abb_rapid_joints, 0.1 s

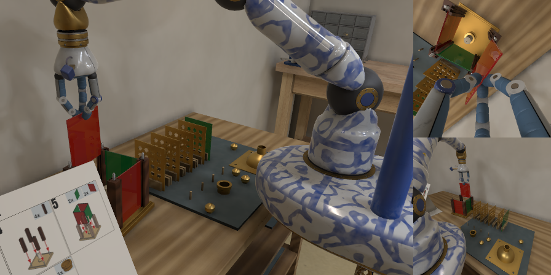R joints -39 48 -18 56 12 79 14, 569 293 257, -1 -4 -100, 98 17 -2, 0, tips 0 -9 146, 5 4 146, -6 4 145. Torso joints 577. Base. Camera -58 820 542, 46 -80 -39, -85 -52 6
MoveAbsJ [-39.4,48.3,-18.2,56.3,11.7,78.8,14.4], vmax, fine, tool0;
g_MoveTo 0.0;
Set_thumb [0.0,-8.7,146.3];
Set_index [4.6,4.3,145.6];
Set_middle [-5.8,4.3,145.2];
Set_torso [576.5];
Set_base [0.0,0.0,0.0];

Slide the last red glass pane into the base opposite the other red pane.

MoveAbsJ [-39.0,48.0,-18.0,56.9,12.1,78.4,14.0], vmax, fine, tool0;
g_MoveTo 23.8;
Set_thumb [0.0,14.0,131.8];
Set_index [-19.9,-11.6,124.0];
Set_middle [19.1,-11.4,123.7];
Set_base [0.0,0.1,0.0];
